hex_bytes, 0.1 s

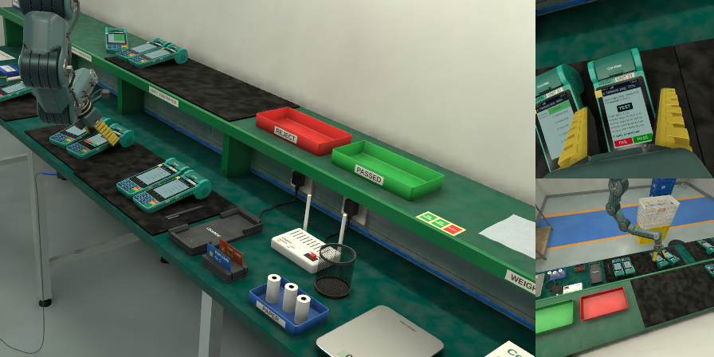R -449 785 1889, 38 82 43, 75 0 -66, 92. Base. Camera 827, 4 42 91, 100 -9 0

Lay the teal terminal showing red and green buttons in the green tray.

7FC7FE8057F8801801000800800800
